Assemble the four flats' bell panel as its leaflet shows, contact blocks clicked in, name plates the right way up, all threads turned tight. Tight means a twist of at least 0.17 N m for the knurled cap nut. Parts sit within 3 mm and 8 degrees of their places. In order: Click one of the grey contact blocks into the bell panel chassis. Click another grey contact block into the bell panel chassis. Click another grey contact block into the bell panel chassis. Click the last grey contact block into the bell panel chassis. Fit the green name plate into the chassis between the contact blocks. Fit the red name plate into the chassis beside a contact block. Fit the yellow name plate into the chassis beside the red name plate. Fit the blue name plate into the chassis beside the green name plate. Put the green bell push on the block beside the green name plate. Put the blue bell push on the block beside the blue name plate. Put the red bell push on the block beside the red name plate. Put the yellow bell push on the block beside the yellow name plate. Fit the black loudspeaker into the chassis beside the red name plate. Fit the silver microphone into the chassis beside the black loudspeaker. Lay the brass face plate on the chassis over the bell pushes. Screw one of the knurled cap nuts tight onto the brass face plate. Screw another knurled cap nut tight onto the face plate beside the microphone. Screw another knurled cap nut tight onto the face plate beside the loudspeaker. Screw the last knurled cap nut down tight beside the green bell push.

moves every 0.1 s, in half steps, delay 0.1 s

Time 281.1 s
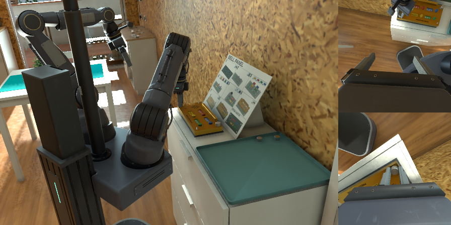C525 R506661611500600500533500594022e504566542 L446595598529595510532500405110e366537545

R498500500500624500500
R498500500502628500500
R500500500502626500500
R500500500500624500500
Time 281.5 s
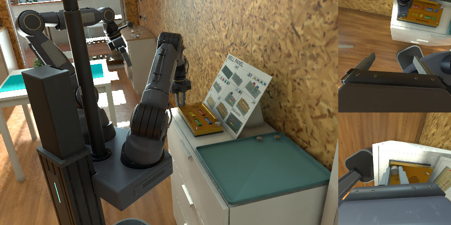C525 R506661611500600500594500533022e497565543 L446595598529595510532500405110e366537545

R500500500500624500500
R500500500500624498500
R500500500502626498500e455502511
R500500500502626498500
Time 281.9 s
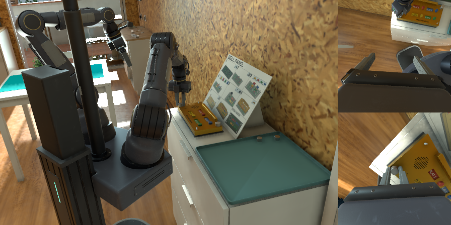C525 R506661611500600499586500448022e490565545 L446595598529595510532500405110e366537545

R500500500500626498500
R500500500500626500500
R500500500500626500500
R500500500500628498500
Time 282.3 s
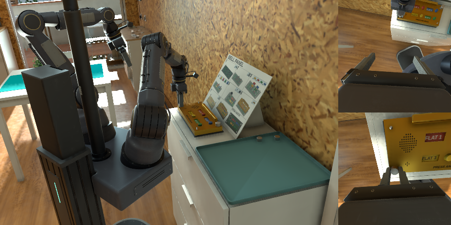C525 R506661611500600500514500401022e482566546 L446595598529595510532500405110e366537545

R500500498500626498500
R500500498500626498500
R500500498502624500500
R500500498502626500500e463520511
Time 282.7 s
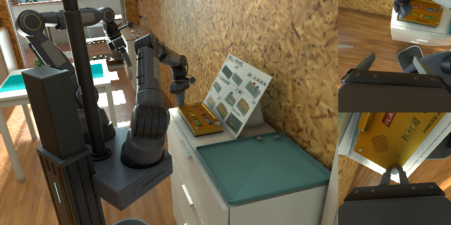C525 R506661612500600499431500428022e475568548 L446595598529595509532500405110e366537545

R500500498500626498500
R500500498500628498500
R500500498500616498510
R500498498500576500509
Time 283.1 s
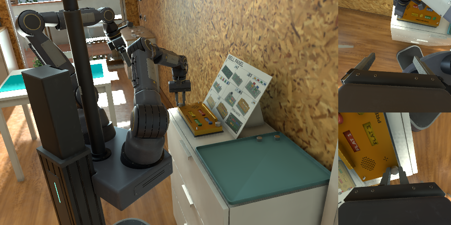C525 R506661612500600500400500509022e468572550 L446595598529595509532500405110e366537545

R500498498500530500500
R500498498
hold
hold
